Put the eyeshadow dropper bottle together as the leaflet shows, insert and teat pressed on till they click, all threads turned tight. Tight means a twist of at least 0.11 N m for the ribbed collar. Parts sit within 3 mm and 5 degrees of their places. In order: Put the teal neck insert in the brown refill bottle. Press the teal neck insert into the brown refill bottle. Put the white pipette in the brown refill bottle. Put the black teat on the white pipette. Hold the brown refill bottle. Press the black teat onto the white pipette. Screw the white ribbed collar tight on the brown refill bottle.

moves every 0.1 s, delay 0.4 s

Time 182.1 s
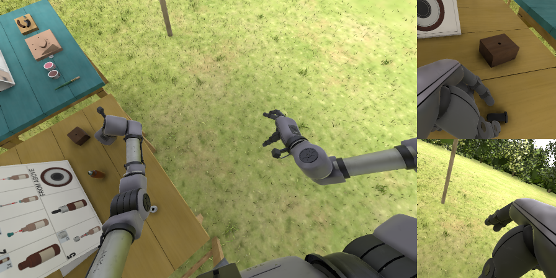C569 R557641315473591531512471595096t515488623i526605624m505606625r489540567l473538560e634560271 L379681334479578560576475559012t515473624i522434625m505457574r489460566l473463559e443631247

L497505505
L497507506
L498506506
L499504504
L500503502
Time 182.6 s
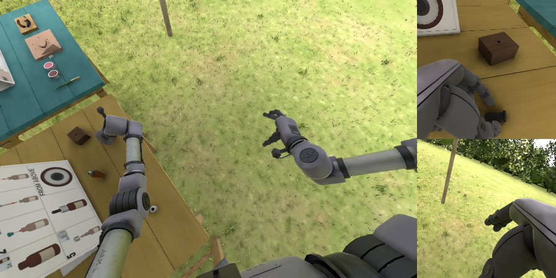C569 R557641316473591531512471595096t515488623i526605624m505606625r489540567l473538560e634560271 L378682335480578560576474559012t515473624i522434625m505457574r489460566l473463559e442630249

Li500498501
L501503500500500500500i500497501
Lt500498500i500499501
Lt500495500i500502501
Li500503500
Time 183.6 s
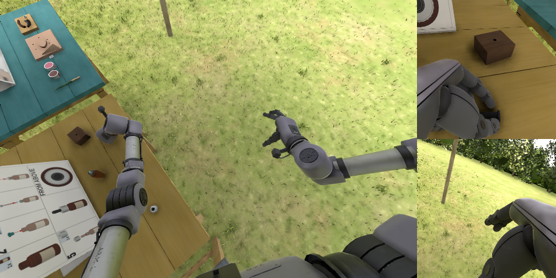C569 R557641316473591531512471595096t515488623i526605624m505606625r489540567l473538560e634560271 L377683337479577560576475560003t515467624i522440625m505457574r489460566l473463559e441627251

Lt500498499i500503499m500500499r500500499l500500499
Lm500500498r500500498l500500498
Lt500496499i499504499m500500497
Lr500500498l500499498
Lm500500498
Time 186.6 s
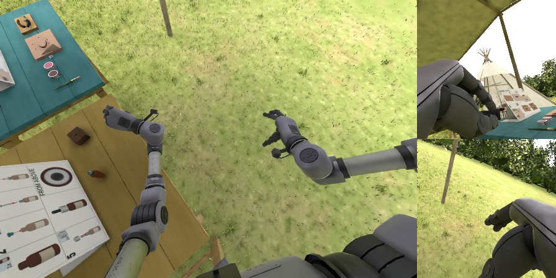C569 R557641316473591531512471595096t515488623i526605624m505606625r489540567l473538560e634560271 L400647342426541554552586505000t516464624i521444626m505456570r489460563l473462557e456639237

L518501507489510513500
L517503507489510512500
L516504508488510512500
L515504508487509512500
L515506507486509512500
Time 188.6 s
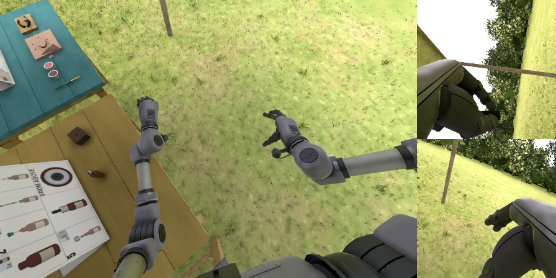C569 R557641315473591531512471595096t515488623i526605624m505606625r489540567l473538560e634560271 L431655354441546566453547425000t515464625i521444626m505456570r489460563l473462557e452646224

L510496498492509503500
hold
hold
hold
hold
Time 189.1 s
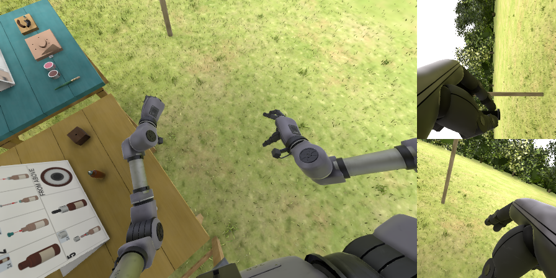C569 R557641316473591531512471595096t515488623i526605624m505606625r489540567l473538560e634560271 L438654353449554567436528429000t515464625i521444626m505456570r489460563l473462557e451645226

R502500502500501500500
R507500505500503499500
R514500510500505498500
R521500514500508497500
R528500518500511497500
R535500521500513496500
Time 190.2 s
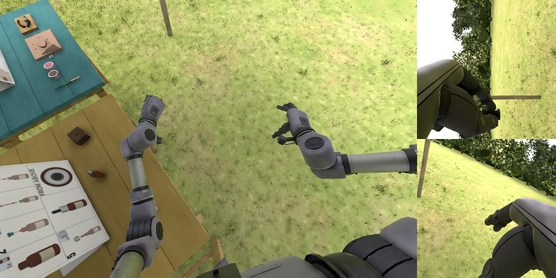C569 R574642326486593534531471591096t515488623i526605624m505606625r489540567l473538560e640564262 L438654353450555567435528429000t515464625i521444626m505456570r489460563l473462557e451645226

R542521502486519507500e504541471
R531527497485517511500e499548472
R516532493484514516500e492552477
R500534492483510520500e485555482
R487533495483507522500e477560489
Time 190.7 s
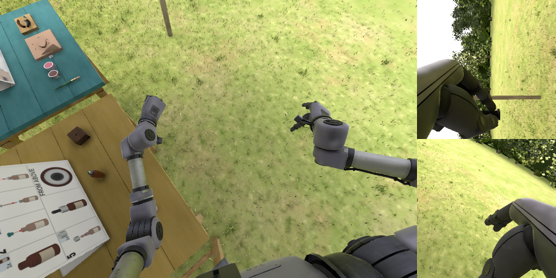C569 R599648331491597521561488578096t515488623i526605624m505606625r489540567l473538560e645580246 L438654353450555567435528429000t515464625i521444626m505456570r489460563l473462557e451645226

R478527501485504521500
R472521507486501518500
R467514511488498515500
R456510512488492515500
R440507513490484519500
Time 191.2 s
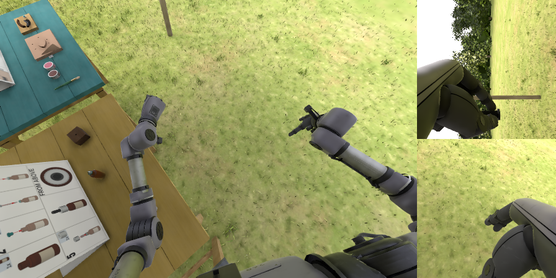C569 R597664328459591496570534564096t515488623i526605624m505606625r489540567l473538560e636609238 L438654353450555567435528429000t515464625i521444626m505456570r489460563l473462557e451645226

R425504513495474522500
R415501513502467525500
R413496511508465526500
R419491510512467525500
R425488508515470523500
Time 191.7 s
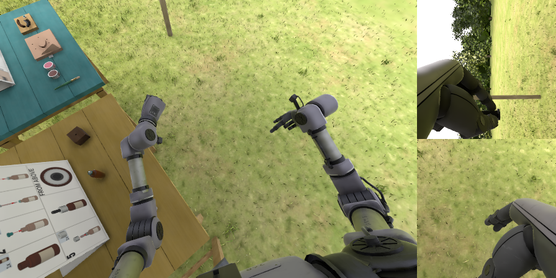C569 R570669333437571468539564566096t515488623i526605624m505606625r489540567l473538560e608634251 L438654353450555567436528429000t515464625i521444626m505456570r489460563l473462557e451645226

R431487507518474522500
R439488505520478520500
R448490504520483519500
R454492504519487517500
R459494504518489515500
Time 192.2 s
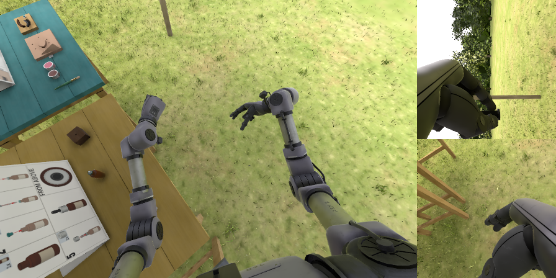C569 R527663337437553443467548581096t515488623i526605624m505606625r489540567l473538560e579640264 L438654353450555567436528429000t515464625i521444626m505456570r489460563l473462557e451645226

R465494503516492513500
R471495502514495511500
R476495502512496509500
R481496502510497507500
R485496502507498505500
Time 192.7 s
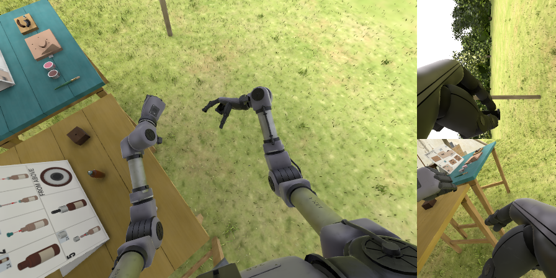C569 R503659339436553444438507578096t515488623i526605624m505606625r489540567l473538560e564640267 L438654353450555567435528429000t515464625i521444626m505456570r489460563l473462557e451645226

R491498501504499503500
R496499500
R499500499501500501500
hold
R500501500
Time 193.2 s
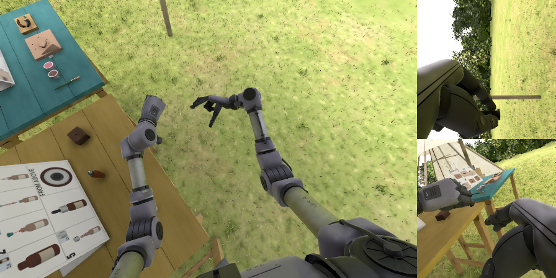C569 R493656340433554449434487574096t515488623i526605624m505606625r489540567l473538560e559640268 L438654353450555567435528429000t515464625i521444626m505456570r489460563l473462557e451645226

hold
B500500503
B501501513
B501501527
B501501542
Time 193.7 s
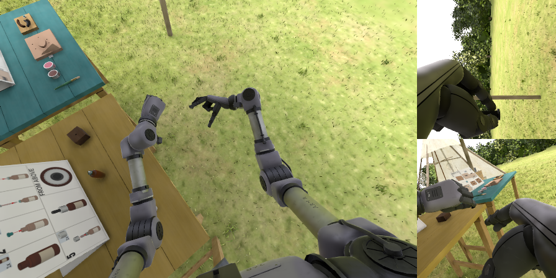C569 R493657340432554450434486574096t515488623i526605624m505606625r489540567l473538560e558640268 L438654353450555567435528429000t515464625i521444626m505456570r489460563l473462557e451645226

B501501554
B502501565
B502501572
B502502575
B502502576
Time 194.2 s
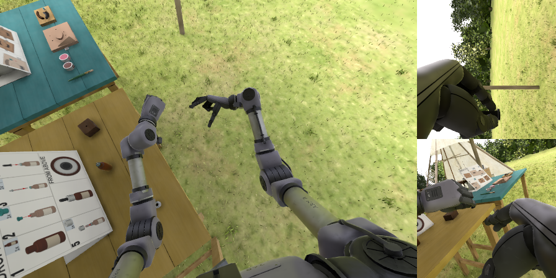C569 R493657340432554450434486574096t515488623i526605624m505606625r489540567l473538560e558640268 L438654353450555567435528429000t515464625i521444626m505456570r489460563l473462557e451645226

B502501574
B502501570
B502501561
B502501551
B501501539
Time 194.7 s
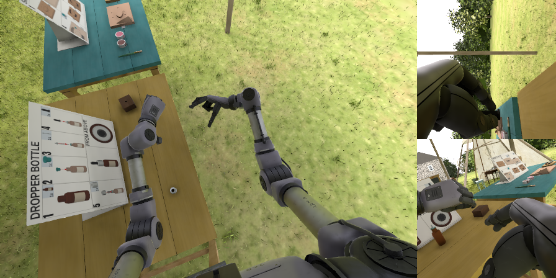C569 R493657340432554449434486574096t515488623i526605624m505606625r489540567l473538560e559640268 L438654353450555567435528429000t515464625i521444626m505456570r489460563l473462557e451645226

B501501525
B500500511
L501500500
hold
hold
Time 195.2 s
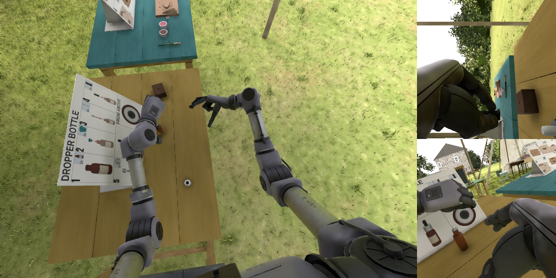C569 R493657340432554450434486574096t515488623i526605624m505606625r489540567l473538560e559640268 L438654353450555567435528429000t515464625i521444626m505456570r489460563l473462557e451645226

hold
R487504508t500502501i500499501m500498500 L504500485
R475508516t500505501i500495501m500495500 L508500470
R465509518499501501500t500508501i499492501m500492500 L510502461
R462511516t500509501i499491500m500490500 L510503462
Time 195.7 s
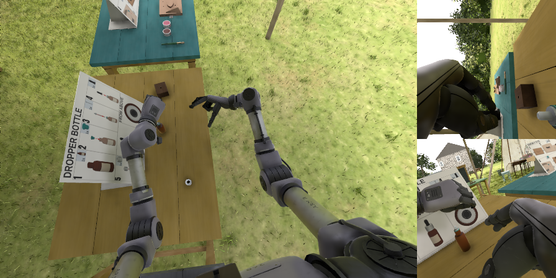C569 R493657340432554450434486574096t515488623i526605624m505606625r489540567l473538560e559640268 L438654353450555567435528429000t515464625i521444626m505456570r489460563l473462557e451645226

R460512511t500510500i500495499m500489500 L509507469
R459514506500502500500t500511500i500497498m500489500 L506509479
R458515500t500511500i500496499m500489500 L502507490
R459515495500502501500t500505500i499493500m500495500
R461515489t500505500i499491500m500495500
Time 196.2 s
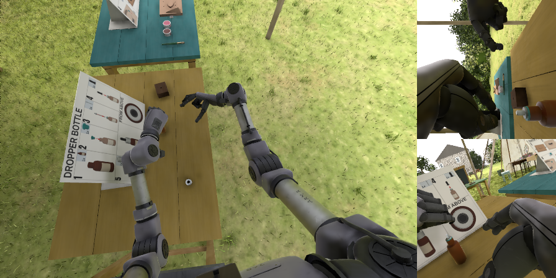C569 R476662347431552449434486574080t515499625i525593627m505595625r489540567l473538560e545631277 L443655336450555567436528429000t515464625i521444626m505456570r489460563l473462557e456650210

R463515485499502501500t500504500i500496500m500496500
R466516480i500497500m500497500
R469517479t500504500i500498500m500498500r500500499
R475516481500501500500t500513499i499493500m500493499r500500497l500500498
R483514486t499500500i500499500m500499500r500500499l500499500
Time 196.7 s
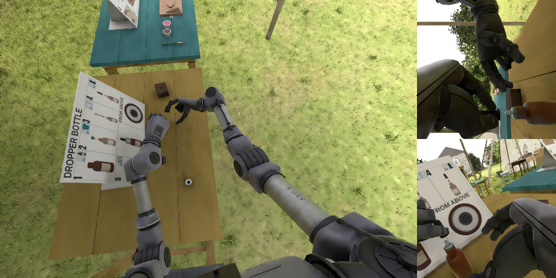C569 R455669344429550450437486576059t515510624i524584626m505583625r489540567l473538560e533626278 L444657334450555567436528429000t515464625i521444626m505456570r489460563l473462557e457651207

R492508493t500497500m500502500r500500501l500500501
R498503498l500500501
Rt500497500m500502500
hold
hold
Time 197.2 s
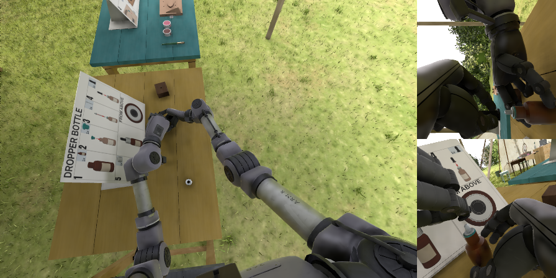C569 R444676336428549451438486577051t515515624i524581626m505580625r489540565l473537559e526625275 L444657334450555567435528429000t515464625i521444626m505456570r489460563l473462557e457651207

hold
hold
L501500500
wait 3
L501501499499500500500t501495498i500504499r500500499
R501499500 L501502499t501494498m500500499r500499498l500500499
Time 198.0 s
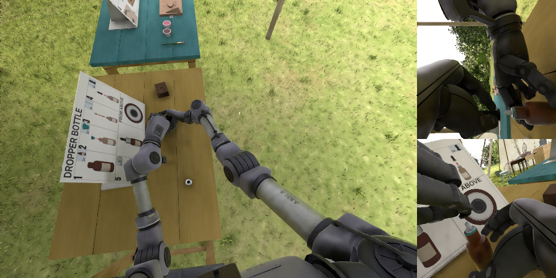C569 R444677336428550451438486577055t515512624i524582626m505582625r489540566l473537560e526625275 L444657334450555567435528429000t515464625i521444626m505456570r489460563l473462557e458651207

L502504498498499501500t501493498i499506498m500500498l500500498
R501500500 L502506498498499501500m500500498r500499498
L502507499498500500500i499507498m500500498
L500507500
L499505500
L500503500t501496499i499505498
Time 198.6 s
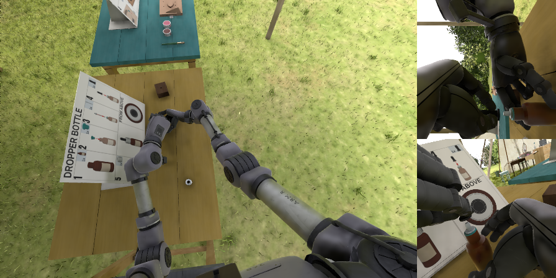C569 R444676336428550451438486577055t515512624i524582626m505582625r489540566l473537560e526625274 L444658333449556565436525428000t515463624i521444626m505456569r488459561l473462555e459651207

L501502500t501499500i500501500
L501501500500499500500t500501500i500499500
Li500499500
Rt500504500i500497500m500497500 L500500500t500501500i500499500
Rt500505500i500495500m500495500 Li500499500
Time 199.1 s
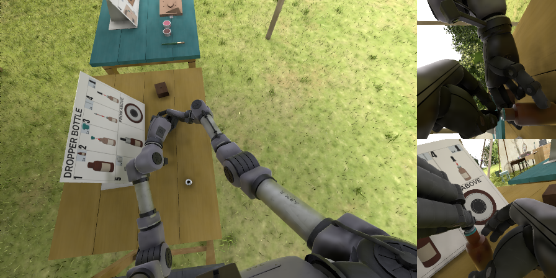C569 R444676336428550451438486577055t515512624i524582626m505582625r489540566l473537560e527625274 L445661333449557565436525428000t514463624i521444626m505456567r488459560l473462555e459651207

Rt500505500 Lt500503500i500497500
Rt500504500i500495500m500495500 Lt500506500i500493500m500500502r500501502l500500501
Rt500504500i499494500m500495500 Lt500509500i501491500m500500504r500501504l500501503
Rt500504500i499494500m500495500 Lm500500505r500501504l500501504
Rt500504500i499494500m500495500 Lm500500504r500500503
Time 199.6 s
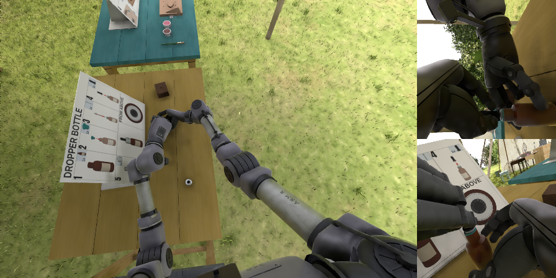C569 R444676336428550451438486577048t515516624i523578626m505578625r489540566l473537560e527625274 L445661333449557564436525427001t514465625i521442626m505456567r488459560l473462555e459651207

Rt500504500i499494500m500495500 Lm500500503r500500502l500500502
Rt500504500i499494500m500495500 Lt501501500
Rt500505500i499493500m500495500
Rt500499500i500499499m500495500 Lr500500501
Rt500499500m500495500
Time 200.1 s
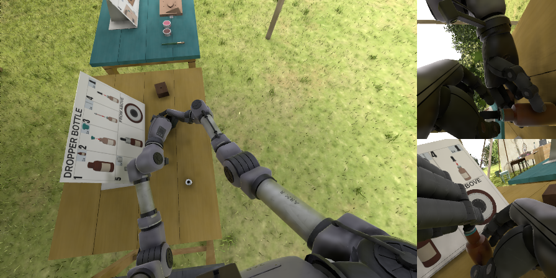C569 R444676336428550451438486577034t515521624i523570626m505571625r489540566l473537560e527625274 L445661333449557564436525427014t514474625i522433626m505457573r489460565l473463559e459651207

Rm500498500
Rt500508499i499494500r500500499
Rt501513498i499492499m500498499r500500497l500500498
hold
Rr500500497l500500497 L500497500499501500500
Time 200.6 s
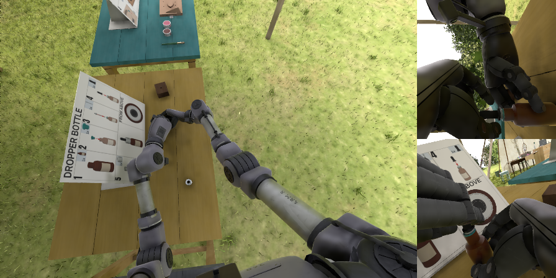C569 R444676336428550451438486577030t515521625i522567625m505564626r489540566l473537560e527625274 L445661333449557564436525427015t515475625i522433626m505457574r489460566l473462559e459651207

Rr500500497 L499493500497501498500
Rm500497498l500500498 L499488501494502496500
Rr500500497l500500498 L498485501492503495500
Ri499492498l500500498 L495485499491503494500
Rt500512497m500498499r500501497l500500498 L491487497489503493500
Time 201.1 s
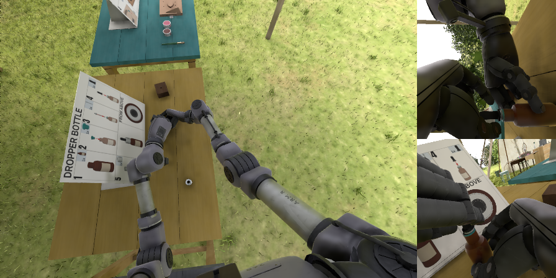C569 R444676336428550451438486577028t515523625i522566626m505564625r489540563l473538557e526625274 L445660333449557564436524427015t515475625i522433626m505457574r489460566l473462559e458651207

Rr500501497l500501498 L489490496489503493500
Rl500501498 L489493496491502494500
Rm500497499r500501498l500501498 L492497496494501496500
Rt501513497 L496499498
Ri499491497r500501499l500501499
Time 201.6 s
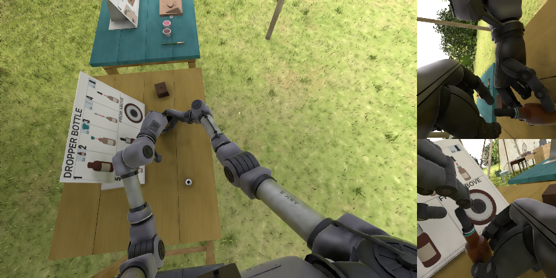C569 R444676336428550451438486577027t515523625i522566626m505564625r488541558l473538554e526625274 L443654332459572556435520427015t515475625i522433626m505457574r489460566l473462559e448649214

hold
Rm500496499r500501500l500501499
L500501500
L500503500499501499500
L500506499
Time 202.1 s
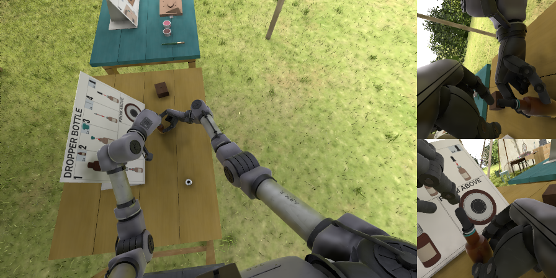C569 R444676336428550451438486577027t514523624i522566626m505565625r488542556l472539551e526625274 L440653331463577552434517427015t515475625i522433626m505457574r489460566l473462559e444648216

L499507499
L500509498i500500499
L500512498i500500499
L500515497
L499517496
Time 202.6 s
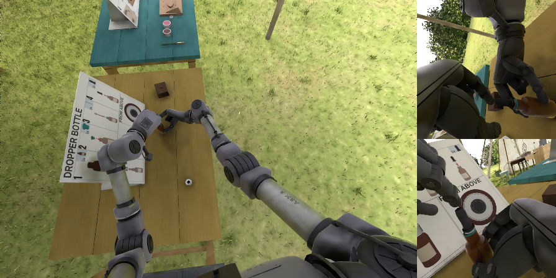C569 R444676336428550451438486577027t514523624i522566626m505564625r488543556l472540551e527625274 L440654331464578552434518427015t515475625i522432626m505457574r489460566l473462559e443648216

L499519496i500503500
L499521495i500505500
Li499509499
L499520494i499511499
L499520495i499513499
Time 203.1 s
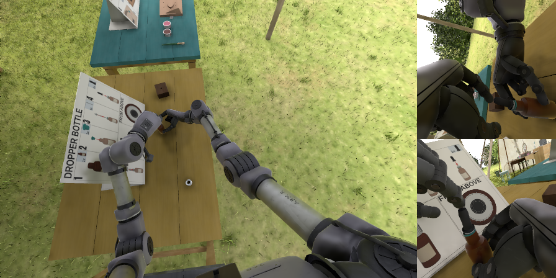C568 R444677336428550451438486577027t515523624i522566625m505564625r488543556l472540551e527626274 L440655331465577554434521428018t515475625i523427626m505457574r489460566l473462559e444648214

Li499514499
L499516495494500503500i499515498
Rt502514497m500498499 L500510496i499516497
L500503497i499517497
L500498498i499516497
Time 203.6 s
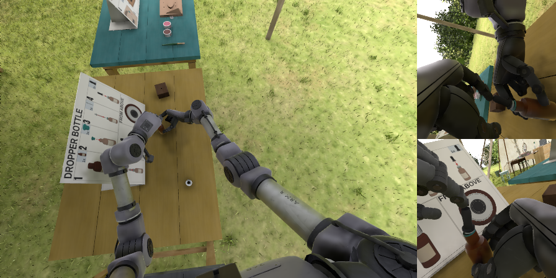C568 R444677336429550451438486577027t515523624i522566625m505564625r488543556l472540551e527626274 L440655331466576555434523428018t515475625i523426626m505457574r489460566l473462559e444649213

L500493498
L500487499i500504499
L500485501i501496501
Li501491502
Li501490502
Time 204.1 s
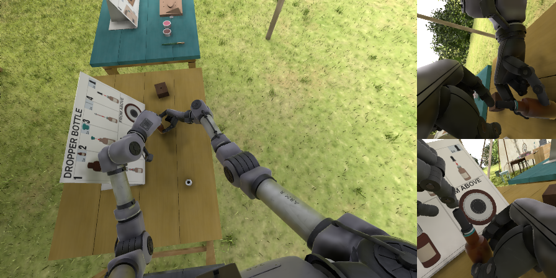C569 R444676336428550451438486577027t515523624i522566625m505564625r488543556l472540551e526625274 L440653331464578552434518427011t515475625i521441624m505457574r489460566l473462559e443648216

hold
hold
L500502500
L501505499
L501509499
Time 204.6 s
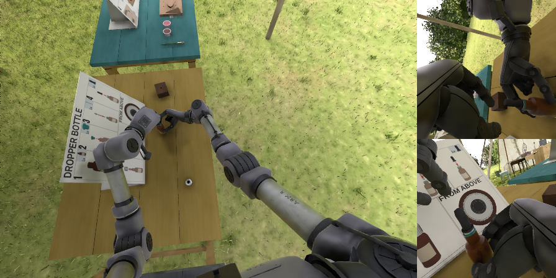C569 R444676336428550451438486577027t515523624i522566625m505564625r488543556l472540551e526625274 L440649331464578551434517427014t515475625i522434626m505457574r489460566l473462559e443647218

L500511499
L500511499
L500511499
L500510499
L499514498
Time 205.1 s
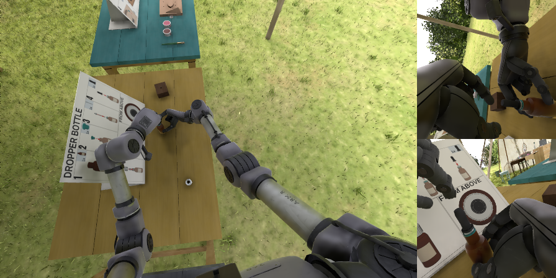C569 R444676336428550451438486577027t515523624i522566625m505564625r488543556l472540551e526625274 L440652330464578551434517427015t515475625i522433626m505457574r489460566l473462559e443648216

L498517496499499501500
L498520495
L499523495497500501500
L499524495i500507499
Li499508499
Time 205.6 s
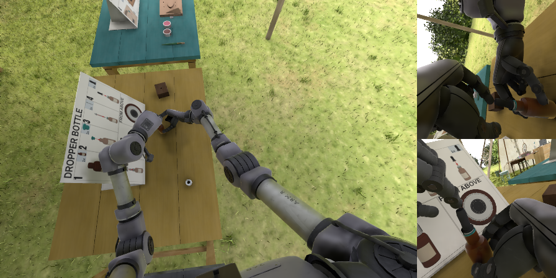C568 R444677336428550451438486577027t515523624i522566625m505564625r488543556l472540551e527626274 L440655331464577553434520427017t515475625i523429626m505457574r489460566l473462559e444649214

Li499512498
L498519495i499513499
L498518495i499514499
L499511496i499513499
L499504497i499513498
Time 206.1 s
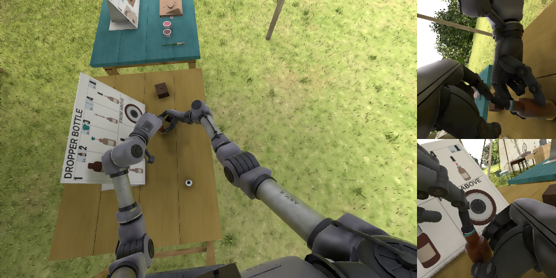C568 R444677336428550451438486577027t515523624i522566625m505564624r488543556l472540551e527626274 L440656331465576555435522428019t515475625i523425626m505457574r489460566l473462559e444649212

L499498498
L500492499
Rt500513497i499490497m500498500 L500486500i500504499
L500483501i500499500
L499489501i501494502
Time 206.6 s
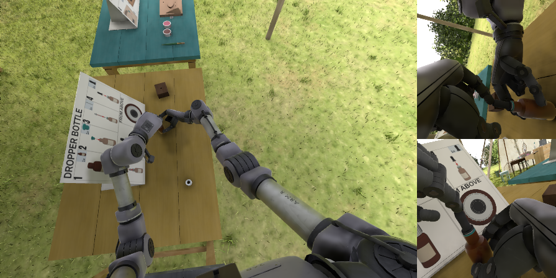C568 R444676336428550451438486577027t515523624i522566625m505564624r488543556l472540551e526625274 L440655330464577553434520427014t515475625i522435625m505457574r489460566l473462559e444648214

L500496500i501492502
hold
R500501500
hold
hold
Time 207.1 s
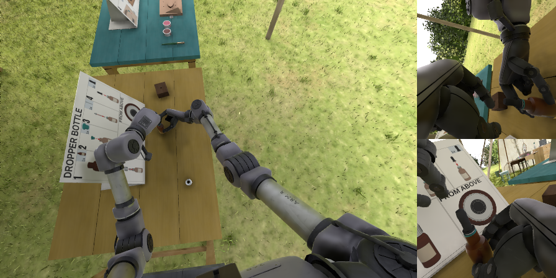C569 R444676336428550451438486577027t514523624i522566625m505564625r488543556l472540551e527625274 L440649330463578551434517427013t515475625i522437625m505457574r489460566l473462559e443648217

Rt502513498i499490498
Lt500504501i501494501m500500504
Lt499515502i502482502m500495523
Lt500528500i503470500m500472544
Lt500531498i503470498m500448544
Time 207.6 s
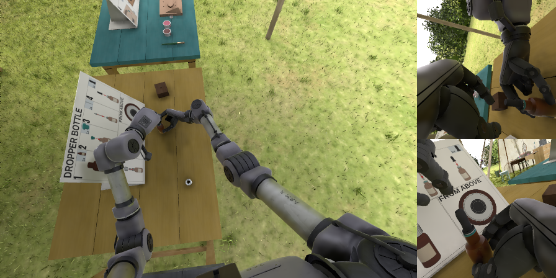C569 R444676336428550451438486577027t514523624i522566625m505564625r488543556l472540551e526625275 L440649330463578551434517427015t515475625i522433626m505457574r489460566l473462559e443648217

Lt500523497m500445526
Lt500512497i501491497m500466506
Li500497499m500483500
hold
Li500499500
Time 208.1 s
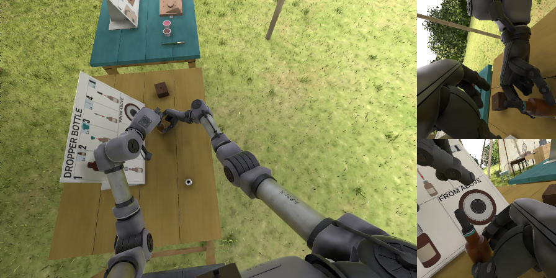C569 R444676336428550451438486577027t515523625i522566626m505564625r488543556l472540551e526625275 L440649330463578551434517427089t515508624i526398625m505410625r489460566l473462559e443648217

hold
hold
hold
Rt502520495i499486496m500494498l500500501 L507503489498501499500t500491502i499507501m500504500
Rt503530490i498481493m500489496 L514507478496502497500t500487502i499511501m500507500
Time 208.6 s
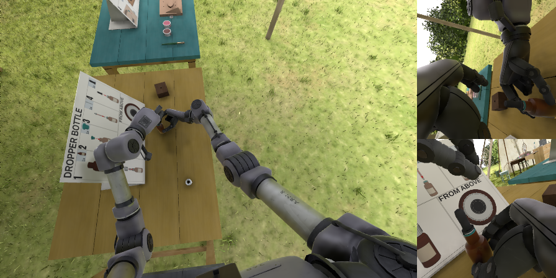C569 R444676336428550451438486577027t515523625i522566626m505564625r488543556l472540551e526625275 L440649330463578551434517427096t515512623i526394624m505394625r489460566l473462559e443648217

R500502499t503531490 L519510471494503496500t500485501i499512501m500510500
R500503499t503531490i498480493m500489496 L520510469492505495500t500488500i499510500m500510500
Rl500500499 L520509469490505494500t500490500i499510500m500511500
Ri498479493 L520510468490505494500t500490500i499511500m500511500
L520511468490505494500t500491500i499511500m500511500
L521511469490505494500t500491500i499511500m500511500
